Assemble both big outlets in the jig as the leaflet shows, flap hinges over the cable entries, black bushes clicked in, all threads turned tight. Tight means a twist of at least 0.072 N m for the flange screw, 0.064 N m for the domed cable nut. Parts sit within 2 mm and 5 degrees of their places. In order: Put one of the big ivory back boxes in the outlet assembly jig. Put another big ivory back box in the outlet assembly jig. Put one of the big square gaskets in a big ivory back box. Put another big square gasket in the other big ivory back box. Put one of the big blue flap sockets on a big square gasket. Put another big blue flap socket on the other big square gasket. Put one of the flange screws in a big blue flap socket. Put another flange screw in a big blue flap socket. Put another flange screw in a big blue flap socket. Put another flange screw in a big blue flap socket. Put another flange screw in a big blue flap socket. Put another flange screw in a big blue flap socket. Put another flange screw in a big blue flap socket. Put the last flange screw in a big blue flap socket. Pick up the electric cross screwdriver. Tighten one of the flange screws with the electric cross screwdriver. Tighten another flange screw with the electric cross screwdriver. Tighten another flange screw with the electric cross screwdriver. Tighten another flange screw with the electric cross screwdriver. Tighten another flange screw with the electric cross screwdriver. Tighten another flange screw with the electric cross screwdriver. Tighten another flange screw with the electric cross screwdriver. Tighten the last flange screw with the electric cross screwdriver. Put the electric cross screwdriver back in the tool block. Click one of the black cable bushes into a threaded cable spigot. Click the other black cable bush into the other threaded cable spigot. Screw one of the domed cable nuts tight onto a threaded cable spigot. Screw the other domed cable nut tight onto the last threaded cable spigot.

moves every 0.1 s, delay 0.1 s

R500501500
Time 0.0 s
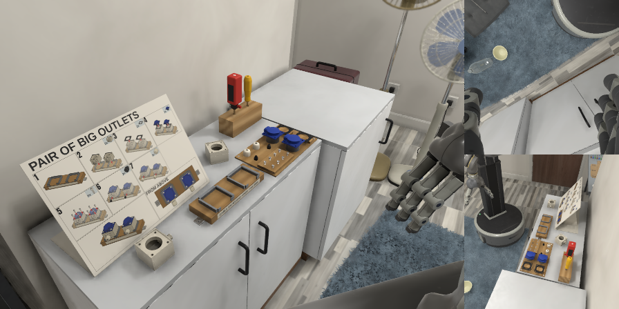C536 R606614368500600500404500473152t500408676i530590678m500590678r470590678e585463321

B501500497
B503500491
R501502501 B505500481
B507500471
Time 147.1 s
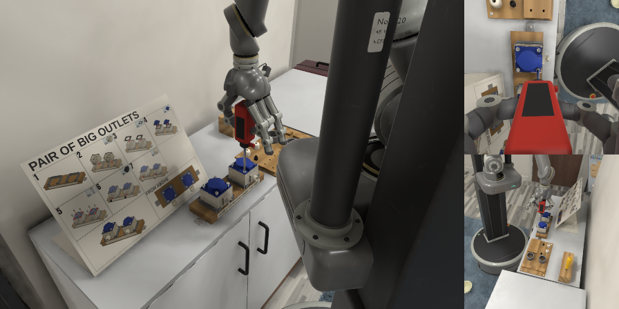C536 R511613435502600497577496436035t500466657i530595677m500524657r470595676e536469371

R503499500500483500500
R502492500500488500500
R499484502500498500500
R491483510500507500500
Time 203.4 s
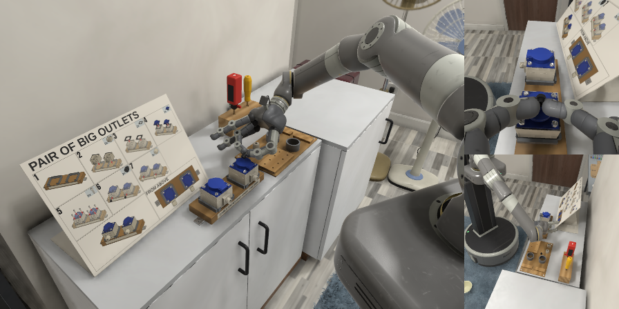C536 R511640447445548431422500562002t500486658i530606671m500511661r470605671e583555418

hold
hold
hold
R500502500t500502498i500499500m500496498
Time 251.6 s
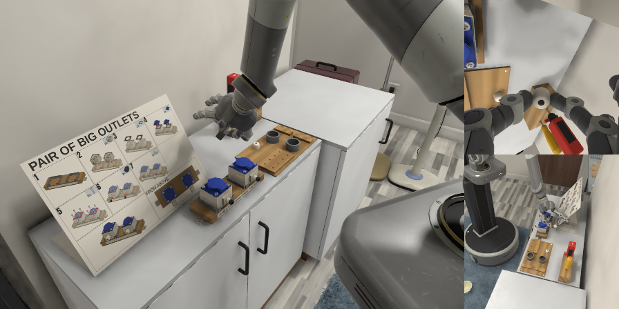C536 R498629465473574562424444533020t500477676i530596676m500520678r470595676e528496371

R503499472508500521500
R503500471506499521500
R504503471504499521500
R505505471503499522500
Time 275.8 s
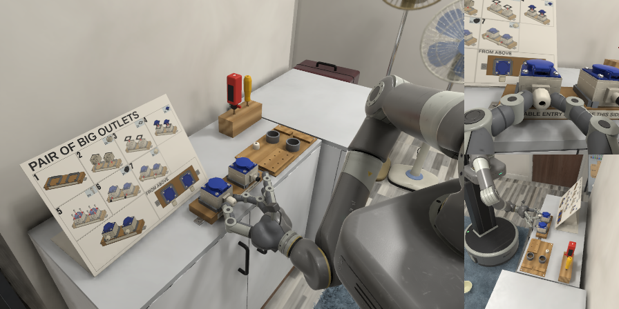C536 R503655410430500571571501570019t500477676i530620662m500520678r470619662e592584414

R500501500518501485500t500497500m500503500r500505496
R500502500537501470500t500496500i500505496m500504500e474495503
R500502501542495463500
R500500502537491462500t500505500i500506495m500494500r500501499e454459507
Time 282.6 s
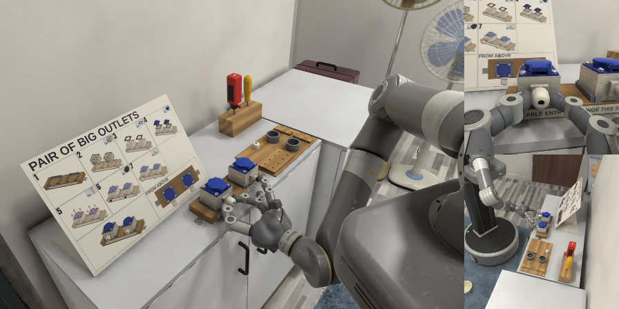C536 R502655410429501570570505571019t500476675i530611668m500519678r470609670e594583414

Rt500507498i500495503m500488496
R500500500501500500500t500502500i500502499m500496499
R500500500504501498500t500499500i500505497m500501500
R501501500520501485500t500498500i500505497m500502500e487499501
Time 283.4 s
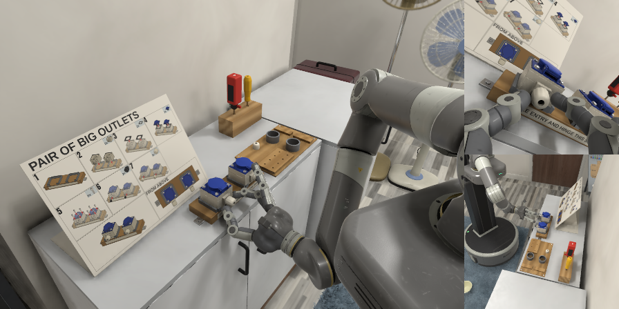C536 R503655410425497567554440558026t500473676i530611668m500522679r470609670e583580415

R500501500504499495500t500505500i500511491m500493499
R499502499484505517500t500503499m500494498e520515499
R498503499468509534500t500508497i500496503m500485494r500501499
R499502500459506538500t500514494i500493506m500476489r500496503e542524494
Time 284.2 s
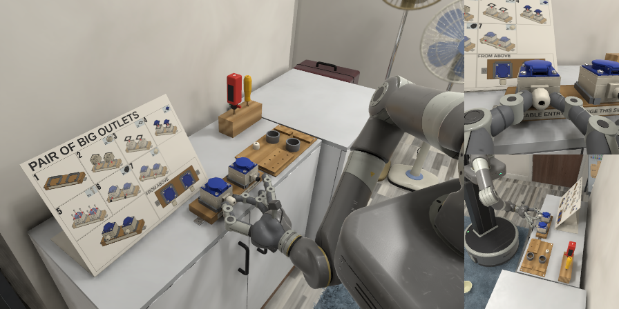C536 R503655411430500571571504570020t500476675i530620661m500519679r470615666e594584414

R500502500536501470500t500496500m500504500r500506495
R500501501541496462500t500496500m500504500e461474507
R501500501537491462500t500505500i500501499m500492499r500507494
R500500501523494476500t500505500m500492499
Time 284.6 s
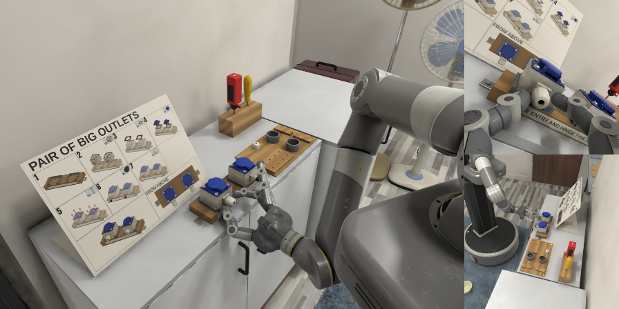C536 R503655410425498567554440559028t500472676i530624658m500524679r470619662e583580415

R500501501505499495500t500506500m500492499
R499502499484505517500t500503499m500493497e520515499
R498502499468509534500t500509496i500498501m500484493r500498502
R499501500459506538500t500514494i500494505m500475489r500493506e543522495
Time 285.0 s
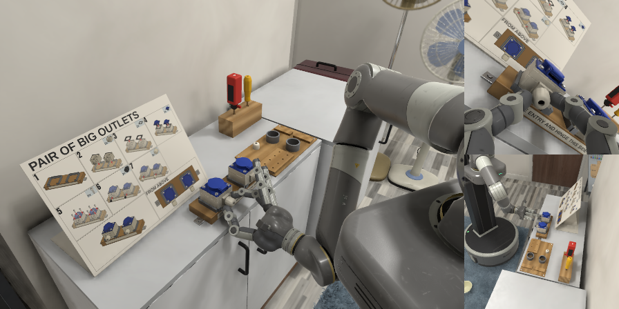C536 R502655410427497568558445560021t500476676i530623659m500520679r470624658e579577416

R500501501459501535500t500511496m500479492r500494505
R500501500475499521500t500503499i500503498m500494498r500501500e518496500
R501501500494499505500t500498501i500507494m500502501r500505495
R500502500518500486500t500497501m500503500
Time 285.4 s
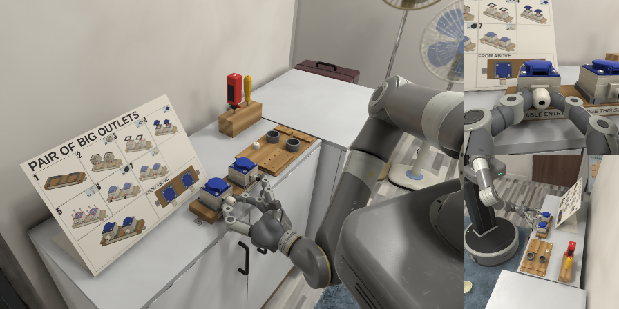C536 R502655410429500571571504571020t500476676i530618663m500520679r470621661e593584414

R501502500536501470500t500496501m500504500e473494503
R500501500541496462500t500496500m500504500
R500500501538492462500t500506500i500503498m500492499r500505495
R500500501523494476500t500506500m500491499r500506495
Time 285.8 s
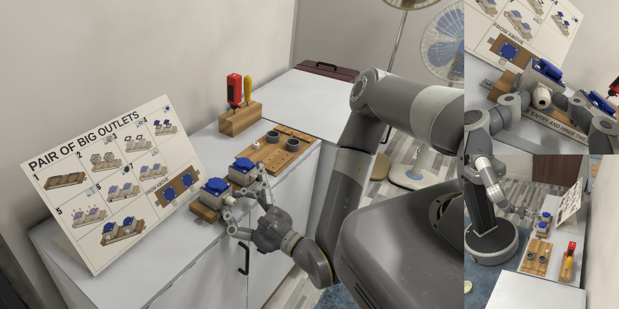C536 R503655410425498567554440559028t500472676i530623659m500524680r470619662e582580415

R500500501504499495500
R499502500484505517500t500503498m500493497e520514499
R497503500468509534500t500509496i500498502m500484493r500499501
R498502501459506538500t500514494i500494505m500476489r500494505e541524494
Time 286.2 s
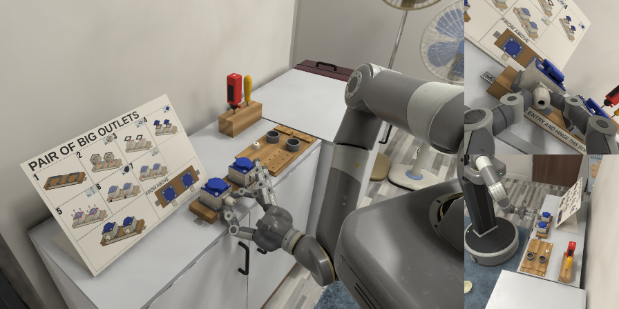C536 R502655410427497568558445560020t500476676i530624658m500520679r470624658e579577416

R499502501459501535500t500511496m500480492
R500501500475499521500t500503499i500501500m500494498r500501500e517495501
R501501499494499505500t500498501i500505496m500501501r500505496
R501501499512500490500t500497500m500503500
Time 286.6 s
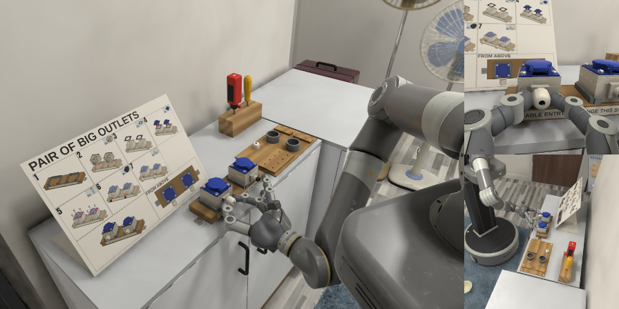C536 R502655411429500571571504570020t500477676i530621661m500520679r470621660e593584414

R501501500526501479500t500496501m500503500
R500501500531499474500t500495500m500504499
R500501500528497474500t500505500i500501499m500492499r500501499e472481505
R501501501517497484500i500501499m500492499r500501499
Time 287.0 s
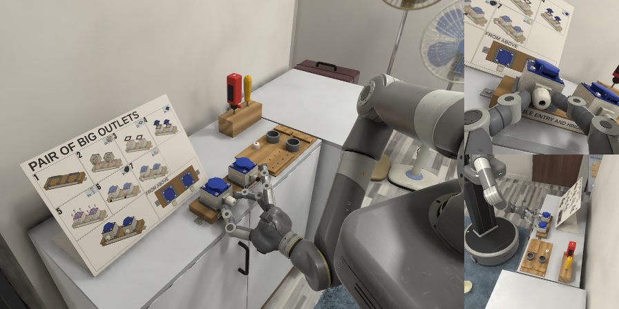C536 R503655410428496569564457564027t500473676i530624658m500523679r470624658e587583414

R500501500503499497500t500506500
R499502500487503512500t500503499m500494498
R498502501475504523500t500508497i500496503m500485494r500496503
R498502501470502526500t500513494i500493506m500476489r500493506e524506498
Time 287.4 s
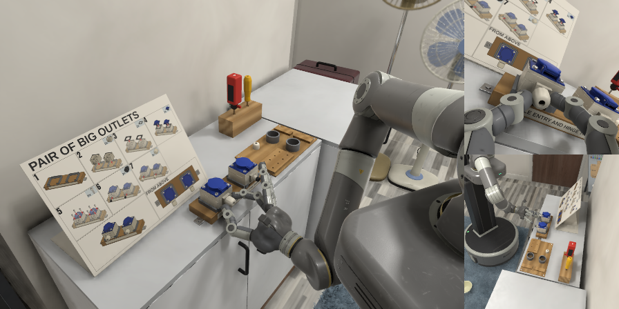C536 R502655410429497570566462565020t500476676i530624657m500520679r470624657e584582415

R499502501471500524500t500515494i500493506m500475488r500493506
R499502501483499514500t500515494i500492506m500474488r500492506
R500502501495499504500i500492506m500475489r500492506
Ri500492506r500492506
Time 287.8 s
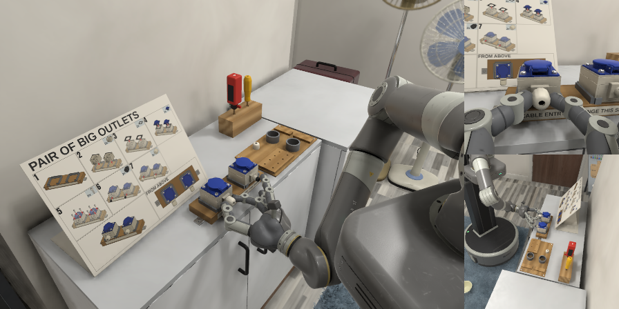C536 R502655411429500571571505571018t500477675i530615665m500518678r470615665e593584414

R499502501500500500500i500492505r500492505
Ri500492505r500492505
Rt500511496i500496502m500481492r500496502
R500502500t500504499i500503499m500493498r500502499
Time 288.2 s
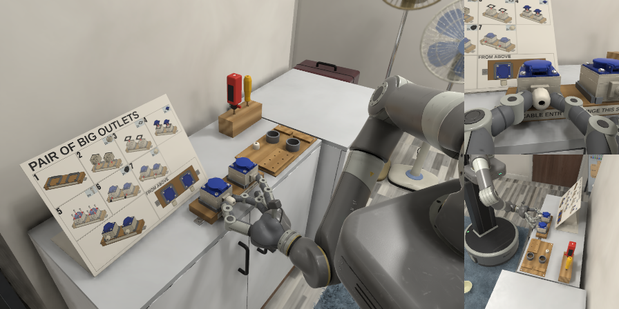C536 R502655411429500571571506571018t500477675i530606671m500519678r470606671e593584414

R501501500502500497500t500499500i500505497m500501500r500505497
R501501500514501488500t500498500m500502500
R500501500526501479500t500497500m500503500e481496502
R500501500530499474500t500497500
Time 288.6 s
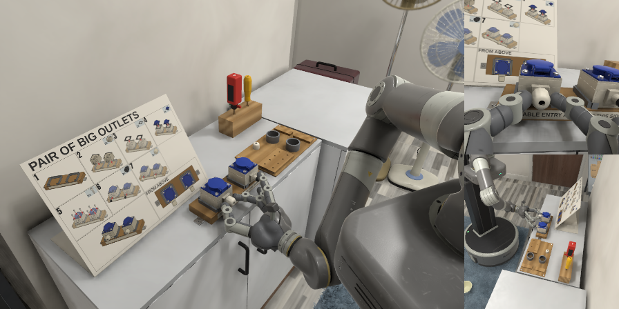C536 R502655411430499571571487570023t500475676i530610669m500521679r470609669e592584414

R500501500529497475500t500502499i500515488m500495498r500515488
R501501500517497485500t500509498i500510492m500485495r500510492
R500501500503500497500t500515495i500500499m500478491r500500499
R499502500488502511500t500515495i500492506m500477491r500492506e511503500
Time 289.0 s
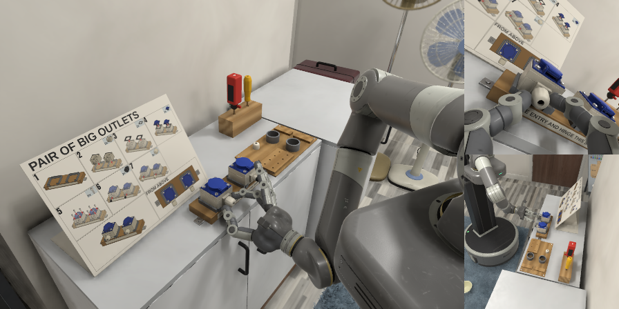C536 R503655411426496568558446561020t500476675i530619661m500519677r470619661e583580415

R498502500475504522500i500492506r500492506
R499502501470502526500i500492505r500492505e524506498
R499502501471500524500i500492505m500477490r500492505
R499502501482499515500i500492505r500492505
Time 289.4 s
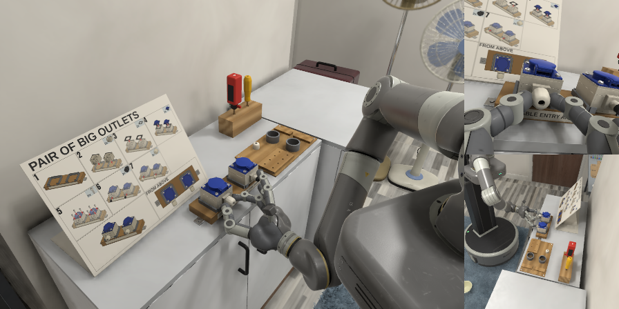C536 R502655411430499571571491570018t500477675i530609669m500519678r470609669e590584414

Ri500492505r500492505
Ri500492504r500491504
hold
Rt500510497m500483493r500497501
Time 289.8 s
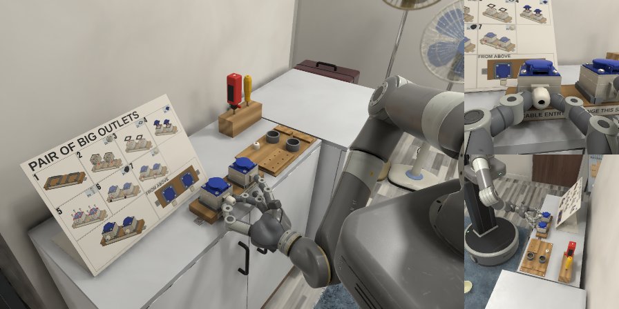C536 R502655411429500571571505571018t500477675i530599674m500519678r470598674e593584414

R499502500499500500500t500503499i500502499m500494498r500503499
R500502500501500498500t500499500i500504498m500501500r500505498
R500501500513501489500t500498500m500502500
R500501499526501479500t500497500m500502500e482495503
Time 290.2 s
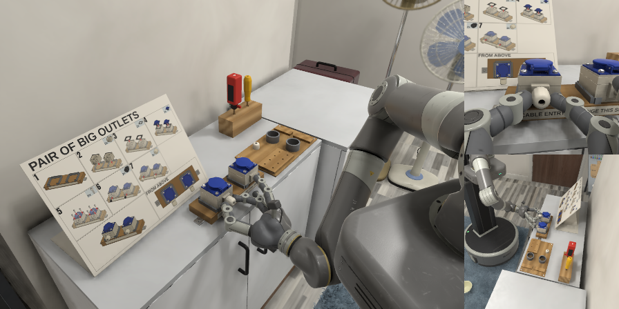C536 R502655411429500571571500571021t500476675i530600674m500520678r470600674e593584414

R501501499531498474500t500498500i500501500
R501501501528497475500t500501500i500523484m500496499r500524484
R500500501517498485500t500507498i500518488m500487496r500519488e482486503
R500501500503500497500t500513496i500506496m500480492r500506496
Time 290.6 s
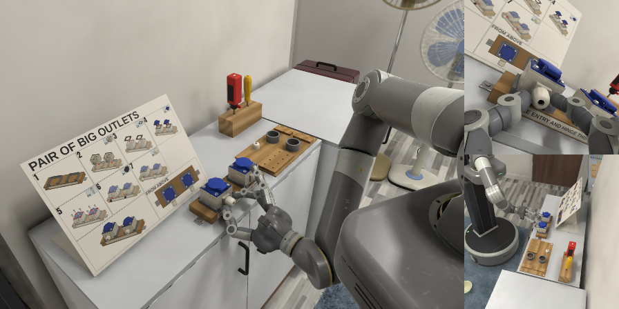C536 R503655411427497568559448561022t500474675i530612666m500520678r470614666e584581415

R499502500487502511500t500514495i500492505m500479491r500493505
R498502500475504522500t500514495i500492505m500479491r500492506
R499502501470502526500t500513496i500492505r500492505e525508497
R499502500471500525500i500493505m500478491r500492505
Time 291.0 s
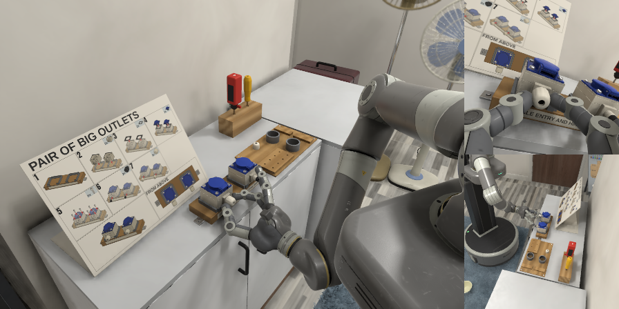C536 R502656411430498571570476568018t500477674i530610668m500519677r470611668e587583414

R498501500482499515500t500510497i500493504m500480492r500492505
R499501500t500511497i500492504m500478491r500492505
Ri500491504r500494503
Rt500511496
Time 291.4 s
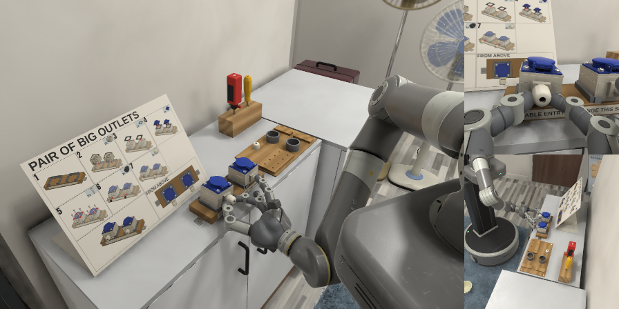C536 R502656411429501571571505570017t500478674i530601673m500519677r470601674e593584414

R500501500500500500500i500496503
Ri500498502r500497501
hold
Rr500496501
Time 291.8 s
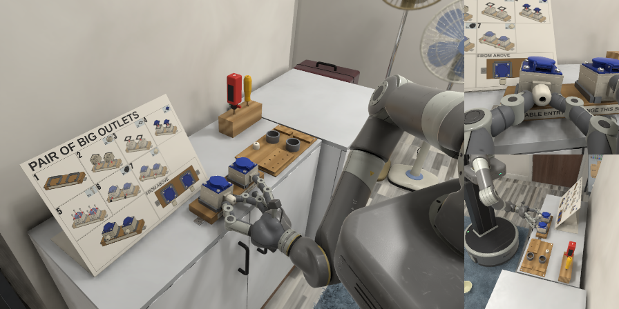C536 R502656411429501571571505571017t500479674i530596676m500519677r470597675e594584414

R500501500
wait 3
Rt500510496
Rt500505498m500489496
Rt500499500m500500501
Rt500499500m500502500
Rt500497500m500503500
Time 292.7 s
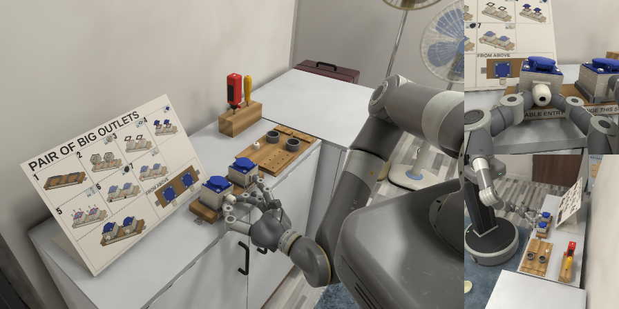C536 R502656411429501571571505571020t500477675i530595676m500520678r470594676e594584414

Rt500496500m500503499
Ri500504498m500504499r500504498
Rt500497500m500503500
hold
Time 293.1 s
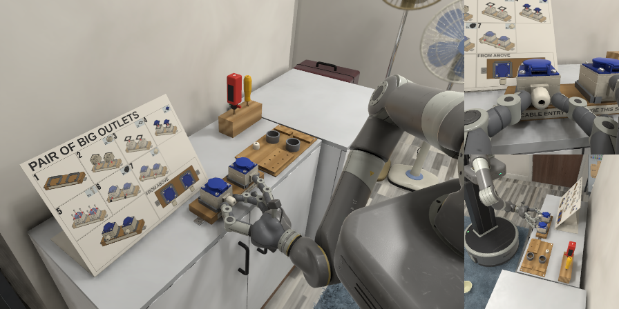C536 R502656411429501571571505571027t500474675i530597676m500524677r470596675e594584414

R505501496t500498501i500514492m500502501r500514493
R511501489i500516490r500519490
R513495489501499500500t500498501i500516490m500502500r500516490
R510487495502498499500i500514489r500514490
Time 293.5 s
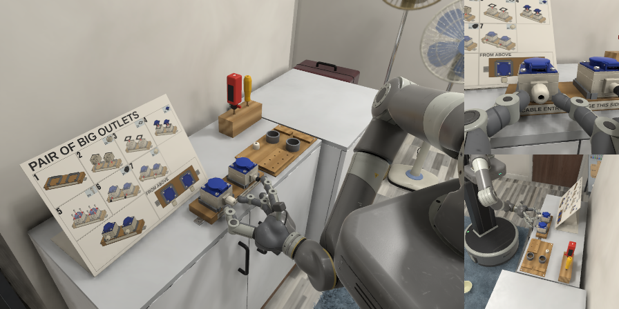C536 R505655408429501571571505571031t500472675i530611668m500526678r470612667e595585413

R506478505504493496500i500511492m500501500r500510492
R505472513509487493500i500507494r500507494e499438512
R504471520514483490500i500504497e501427509
R503474525518480488500r500502498e498427503
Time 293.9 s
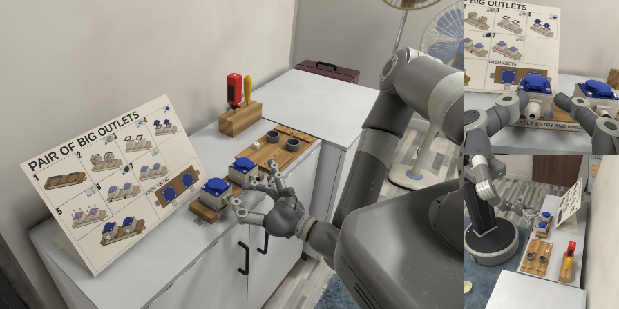C536 R508644411420500560560492580033t500471676i530623658m500527678r470623659e597570417

R502478530520478487500r500504496e485427498
R502481538523478486500e471430494
R502484542522480483500e462434488
R501487542519483479500e457436483
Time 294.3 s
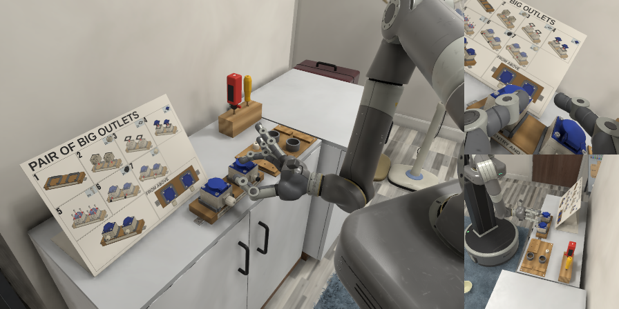C536 R509635425405504531526455585033t500471676i530625657m500527678r470622660e590540417

R501490540516486476500
R502494538514488474500r500505496
R503497537513489473500
R503498536513489473500r500503497
